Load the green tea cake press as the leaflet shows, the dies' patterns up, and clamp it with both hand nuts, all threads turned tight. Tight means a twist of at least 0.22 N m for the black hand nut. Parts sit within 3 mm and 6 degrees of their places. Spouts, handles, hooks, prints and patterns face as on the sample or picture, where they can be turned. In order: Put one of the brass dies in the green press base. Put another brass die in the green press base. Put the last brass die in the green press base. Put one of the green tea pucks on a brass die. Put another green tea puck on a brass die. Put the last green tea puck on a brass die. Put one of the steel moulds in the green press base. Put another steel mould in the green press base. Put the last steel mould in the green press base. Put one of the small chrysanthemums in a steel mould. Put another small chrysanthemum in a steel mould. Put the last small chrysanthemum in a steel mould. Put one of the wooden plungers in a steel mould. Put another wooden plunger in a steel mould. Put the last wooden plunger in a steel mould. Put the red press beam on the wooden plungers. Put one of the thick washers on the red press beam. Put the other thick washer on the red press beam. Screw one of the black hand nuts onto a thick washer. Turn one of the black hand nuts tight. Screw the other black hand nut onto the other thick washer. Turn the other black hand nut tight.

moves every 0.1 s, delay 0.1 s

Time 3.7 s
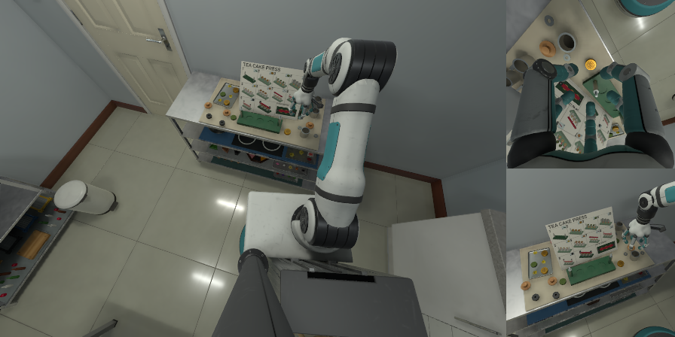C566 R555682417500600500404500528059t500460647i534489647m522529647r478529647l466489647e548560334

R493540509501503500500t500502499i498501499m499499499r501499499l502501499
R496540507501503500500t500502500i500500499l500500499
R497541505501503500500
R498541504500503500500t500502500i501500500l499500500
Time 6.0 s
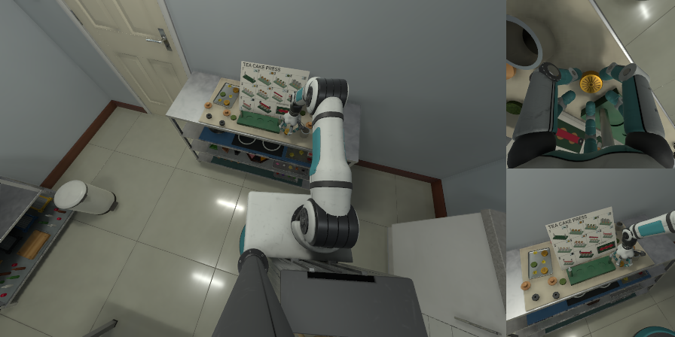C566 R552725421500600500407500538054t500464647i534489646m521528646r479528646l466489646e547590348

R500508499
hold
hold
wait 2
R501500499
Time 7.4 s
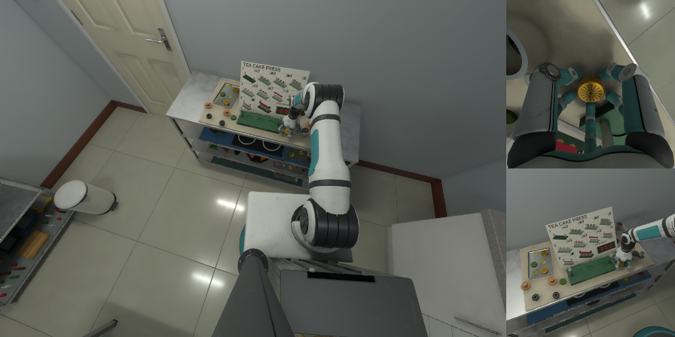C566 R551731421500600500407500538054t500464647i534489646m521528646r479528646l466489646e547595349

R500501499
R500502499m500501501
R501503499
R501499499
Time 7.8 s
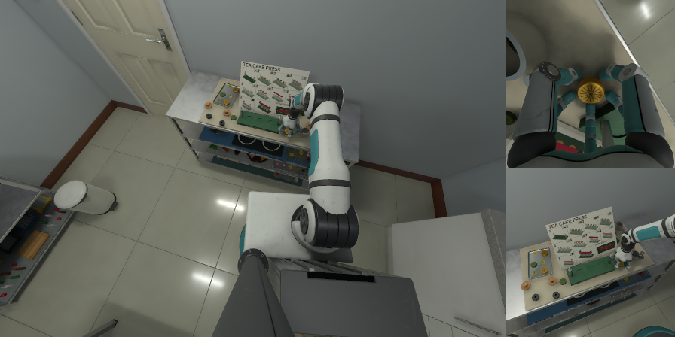C566 R551731422500600500407500538054t500465646i534489646m521528646r479528646l466489646e547596349

hold
Rm501502500
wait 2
R500499499
hold
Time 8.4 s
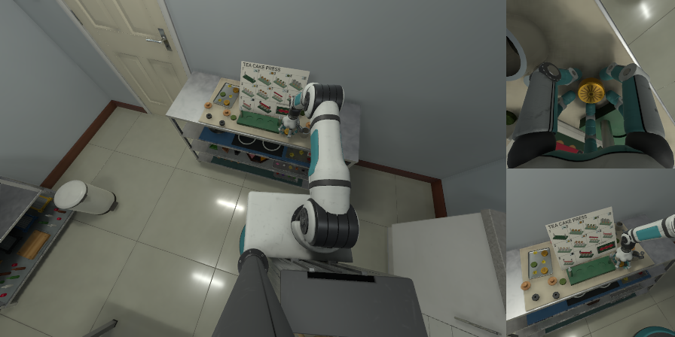C566 R551731421500600500407500538054t500465647i534489646m521528646r479528646l466489646e547596349

R500498499t500504500i497501500m498498500r502498500l503501500
R500497499t500505500i496501500m497497500r502497500l504501500
R500497500500499500500t500505500i496501500r502497500l504501500
Rt500505500i496501500m497496500r502497500l504501500
Rt500505500i496501500m498496500r502497500l504501500
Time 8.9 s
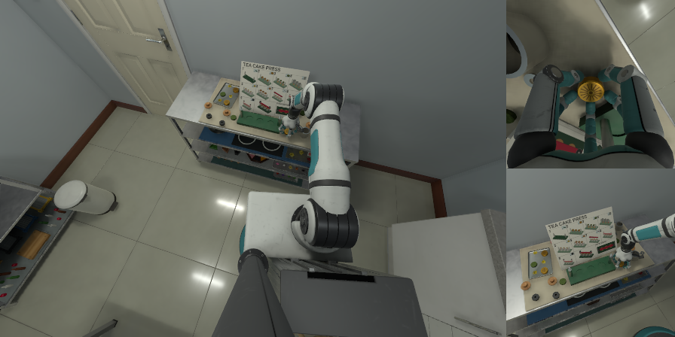C566 R551730421500600500407500537047t500470647i530490646m518526646r481526646l470490646e547595349

Rt500505500i496501500m498496500r502497500l504501500
Rt500499500i496501500m501500500r501499500l504501500
Rt500499500i496501500r500501500l500500501
Rt500506498i495502498m496494498r504495498l505502498
Rt500513495i487504493m490487493r509488494l514505493
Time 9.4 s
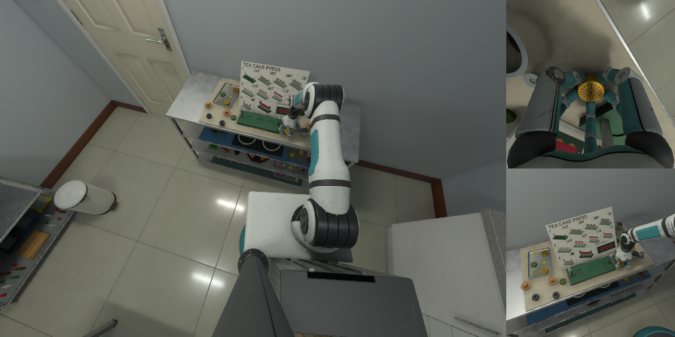C566 R551730421500600500407500537044t500471647i527491647m518524647r482525647l472491647e547596349

R501499499500501500500t500517492i479507488m486481489r514481489l522507488
Rt500514493i482506490m488484490r512483490l519506490
R500498499i483506492m488484491
Ri483506491
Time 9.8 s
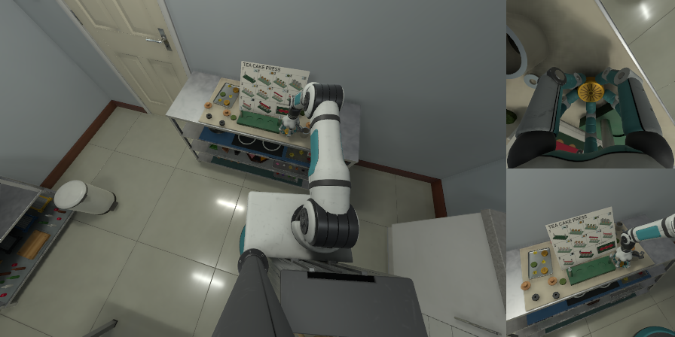C566 R551731421500600500407500538039t500474646i525492646m517523646r483524646l474492646e547596349

Rt500516493i480506490m486482489r513481489l521507489
R501498499
hold
Rt500516492
R501498499
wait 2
R501487499500501500500
R501476499500504500500
R500474499501510500500
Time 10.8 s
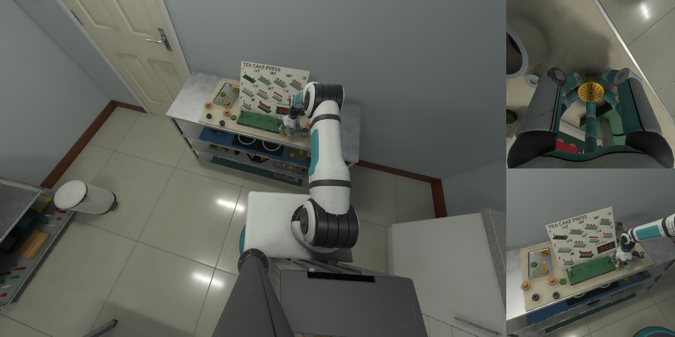C566 R551727421500600500408500539039t500474646i525492646m517523646r483524646l474492646e547591348

R498478498500515500500
R496480498500517500500
R496480498500518500500
R495480497500518500500
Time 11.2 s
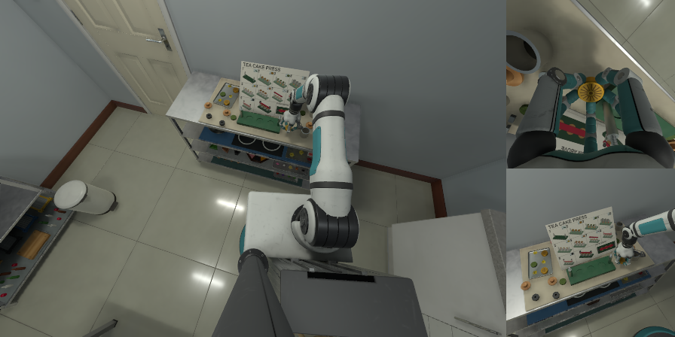C566 R550719421500600500417500555039t500474646i525492646m517523646r483524646l474492646e547586347

R495481497500518500500
R494481497500518501500
R494481497500518501500
R493481497500518500500
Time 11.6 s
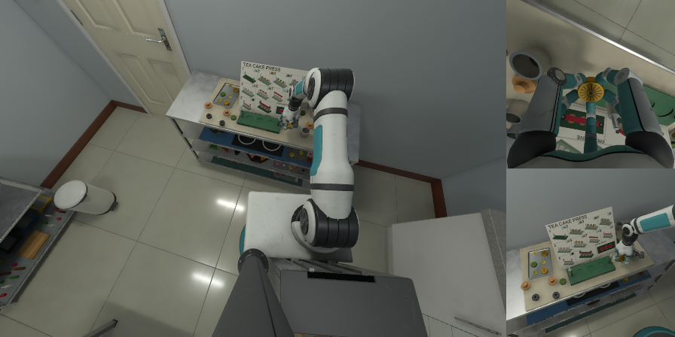C566 R548712420500600500435500576039t500474646i525492646m517523646r483524646l474492646e545580345

R493482497500518500500
R492482499500518500500i481507490r513480488
R491482499500518500500
R490483501500518500500
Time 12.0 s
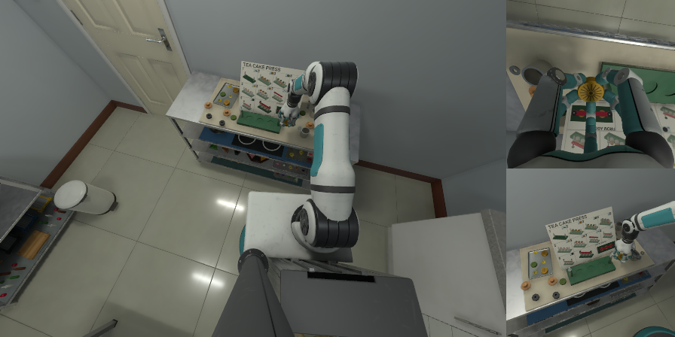C566 R544704420500600500458500591039t500474646i525492646m517523646r483524646l474492646e543574342

R490484502500518501500
R490485505500518501500
R489486506500518500500
R488488508500518500500
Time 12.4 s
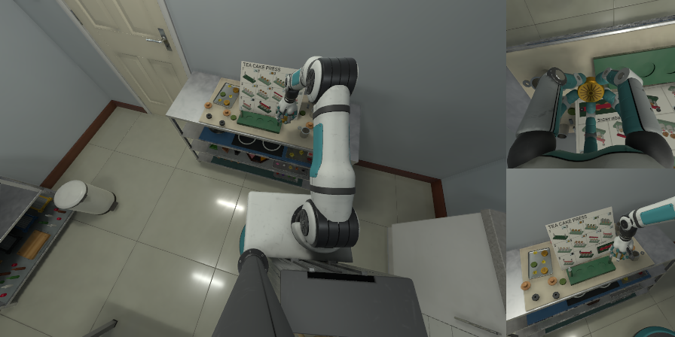C566 R540698421500600500484500599039t500474646i525492646m517523646r483524646l474492646e541571341

R488489509500518500500
R488492510500518500500
R488493511500518500500
R488495512500518501500
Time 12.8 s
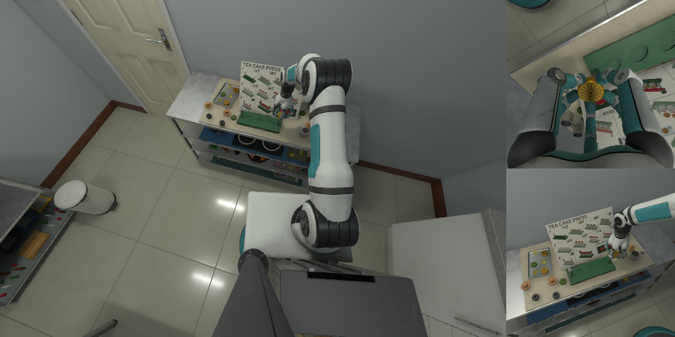C566 R533694426500600500514500599039t500474646i525492646m517523646r483524646l474492646e538573342

R488498512500518501500
R487501511500518500500m486481488l520507490
R488503511501518500500
R489505511501518500500
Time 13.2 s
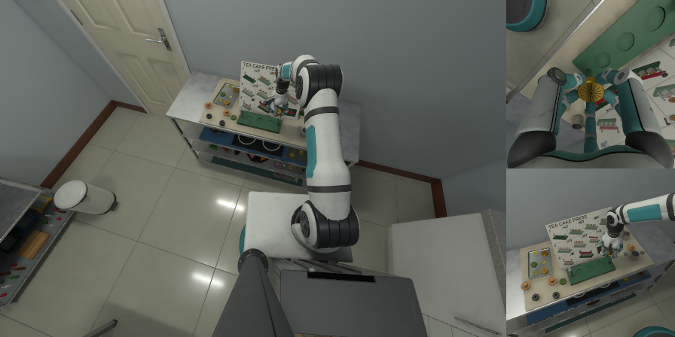C566 R528694431500600500541500591039t500474646i525492646m517523646r483524646l474492646e535579344

R491507509500517500500
R493509507500515500500
R495509505501513501500
R497507502501510501500
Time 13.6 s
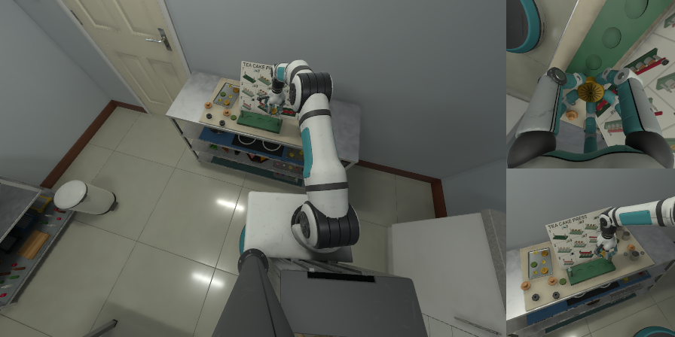C566 R524697435500600500560500580039t500474646i525492646m517523646r483524646l474492646e534585346

R499504500500507500500
hold
R501499499500501500500
hold
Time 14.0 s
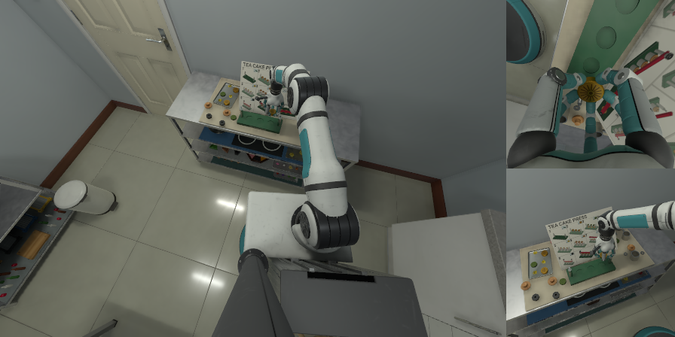C566 R523700436500600500568500573039t500474646i525492646m517523646r483524646l474492646e533588347

hold
hold
R501511499
R500526499i482506491
R499537499
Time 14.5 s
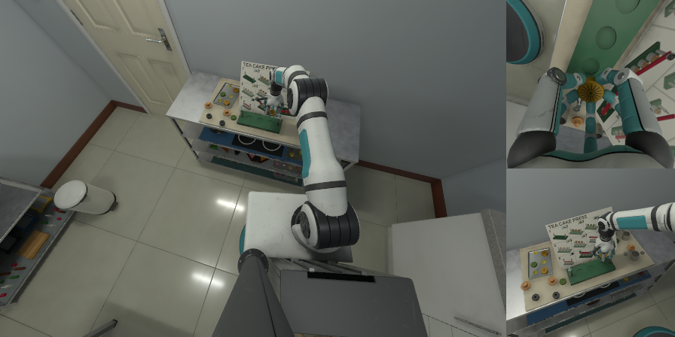C566 R523706436500600500568500573039t500474646i525492646m517523646r483524646l474492646e533592348

R499539499
R501536499501500500500
R501529499
R501520499
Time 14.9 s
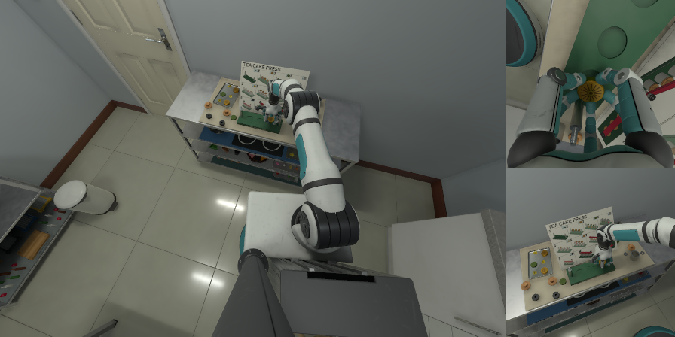C566 R523722436500600500568500573039t500474646i525492646m517523646r483524646l474492646e532605350

R501512498
R501505499
hold
hold
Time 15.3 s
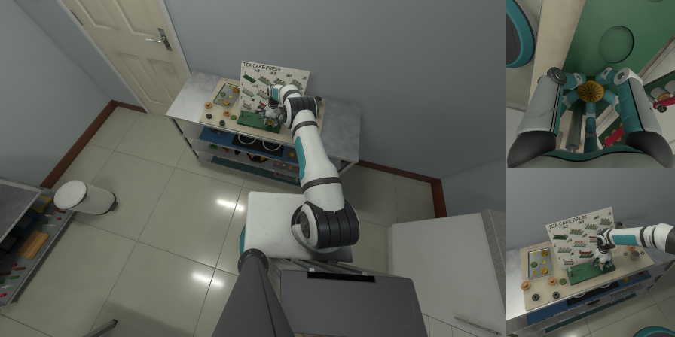C566 R523726436500600500568500573039t500474646i525492646m517522646r483524646l474492646e532608350

R501498498
Rt500517491l519508490
hold
Rt500513494i486505494m489485492r510484491l515506493
Rt500504498i495502498m496495497r504494497l505502498
R501499499500499500500t500499500i501500500m500501500r499500500l500499500
